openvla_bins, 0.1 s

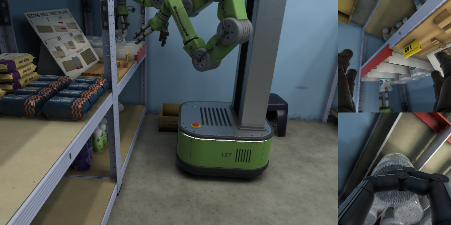R -298 -528 1764, -3 92 39, 52 35 -78, 0, tips 18 27 96, 18 -3 118, -18 49 147, -18 -49 147. L -98 -362 1381, -45 53 72, -82 7 -57, 126, tips 18 74 147, 18 -74 147, -18 -74 147, -18 74 147. Base. Camera 817, 3 -92 -39

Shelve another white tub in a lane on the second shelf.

128 135 131 128 128 128 0 128 128 128 128 128 128 128 128 128 128 128 128 128 128 128 128 128 128 255 128 128 128 128 128 128 128 128 128 128 128 128 128 128 128
